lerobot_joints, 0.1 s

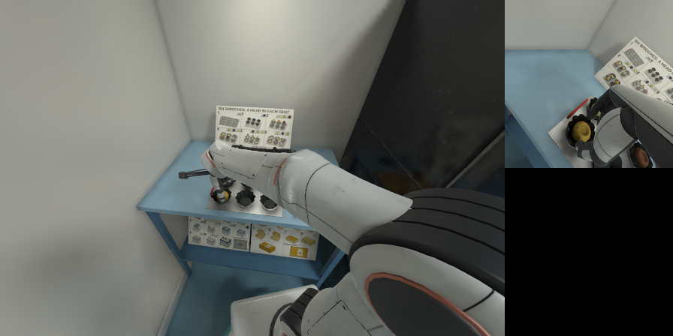R joints -25 -9 123 -36 41 32, 531 183 916, -1 0 -100, 100 0 -1, 35, tips 21 28 176, 21 106 178, 9 61 105, -14 58 91, -30 54 83. Torso joints 363. Base. Head -10 39. Camera 25 142 1441, 76 -14 -63, -17 -98 0
{"j1.pos": -25.3, "j2.pos": -8.8, "j3.pos": 122.6, "j4.pos": -36.4, "j5.pos": 40.8, "j6.pos": 32.1, "grip.pos": 26, "thumb_x.pos": 21.4, "thumb_y.pos": 27.6, "thumb_z.pos": 176.2, "index_x.pos": 21.1, "index_y.pos": 106.0, "index_z.pos": 177.7, "middle_x.pos": 8.8, "middle_y.pos": 61.4, "middle_z.pos": 104.8, "ring_x.pos": -13.9, "ring_y.pos": 57.7, "ring_z.pos": 91.4, "little_x.pos": -30.2, "little_y.pos": 54.4, "little_z.pos": 83.1, "t1.pos": 363.4, "forward.pos": 0.0, "left.pos": 0.0, "turn_left.pos": 0.0, "pan.pos": -10.0, "tilt.pos": 39.0}

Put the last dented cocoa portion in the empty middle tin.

{"j1.pos": -25.3, "j2.pos": -8.8, "j3.pos": 122.6, "j4.pos": -36.4, "j5.pos": 40.9, "j6.pos": 32.1, "grip.pos": 25, "thumb_x.pos": 21.4, "thumb_y.pos": 28.0, "thumb_z.pos": 176.2, "index_x.pos": 21.0, "index_y.pos": 105.3, "index_z.pos": 177.7, "middle_x.pos": 8.7, "middle_y.pos": 61.5, "middle_z.pos": 104.7, "ring_x.pos": -13.9, "ring_y.pos": 56.7, "ring_z.pos": 93.5, "little_x.pos": -29.5, "little_y.pos": 55.1, "little_z.pos": 84.1, "t1.pos": 363.4, "forward.pos": 0.0, "left.pos": 0.0, "turn_left.pos": 0.0, "pan.pos": -10.0, "tilt.pos": 39.0}
